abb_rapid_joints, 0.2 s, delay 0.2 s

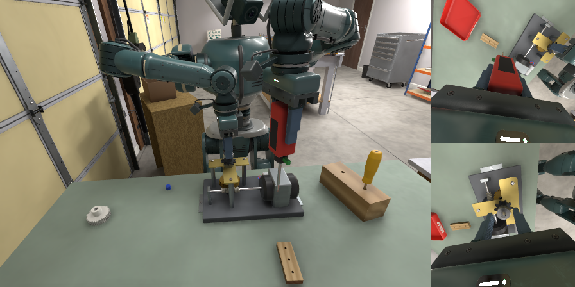R joints 109 28 -106 110 -76 78 165, 397 -73 185, 0 0 -100, -100 -6 0, 42. L joints 112 3 -100 48 -68 98 -31, 565 32 320, 1 0 -100, -97 -26 -1, 42. Torso joints 488. Base. Camera 958 -104 526, -87 -1 -49, 3 100 -6
T_ROB_R: MoveAbsJ [108.7,28.3,-105.6,110.3,-76.4,78.3,165.2], vmax, fine, tool0;
T_ROB_R: g_MoveTo 41.5;
T_ROB_L: MoveAbsJ [112.1,3.0,-100.2,47.8,-68.1,98.2,-30.7], vmax, fine, tool0;
T_ROB_L: g_MoveTo 41.8;
Set_torso [488.0];
Set_base [0.0,0.0,0.0];

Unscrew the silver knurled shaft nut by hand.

T_ROB_R: MoveAbsJ [107.6,28.0,-106.5,110.5,-77.8,77.2,165.9], vmax, fine, tool0;
T_ROB_R: g_MoveTo 0.0;
T_ROB_L: MoveAbsJ [112.2,3.0,-100.2,47.8,-68.1,98.3,-30.7], vmax, fine, tool0;
T_ROB_L: g_MoveTo 31.9;
